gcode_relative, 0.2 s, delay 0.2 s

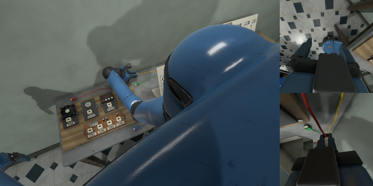R 513 -499 58, -18 -77 -61, 95 -31 10, 15. L 531 287 91, 0 0 -100, 0 -100 0, 94. Base. Head -49 58. Camera 76 -52 798, 35 -40 -84, -75 -66 0

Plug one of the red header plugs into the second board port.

T1 G91 G1 X-3.4 Y13.4 Z25.6 A2.2 B-6.6 C-3.4 S0.0
